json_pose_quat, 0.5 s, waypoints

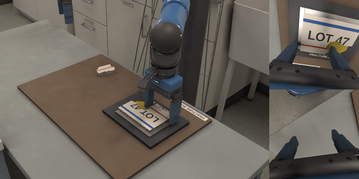R 461 12 121, 0 0 -100, 0 100 0, 94. L 335 589 39, 0 0 -100, 33 -94 0, 86. Base. Camera 682 1209 595, -33 -76 -57, -92 39 1
{"right": {"position": [0.461, 0.012, 0.121], "rotation": [0.000, 0.000, -1.000, 0.000], "gripper": 0.094}, "left": {"position": [0.335, 0.589, 0.039], "rotation": [0.001, -0.986, -0.167, 0.001], "gripper": 0.086}, "base": [0.000, 0.000, 0.000]}

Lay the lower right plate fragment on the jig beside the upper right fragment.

{"left": {"position": [0.337, 0.582, 0.061], "rotation": [0.000, -0.988, -0.152, 0.001]}}
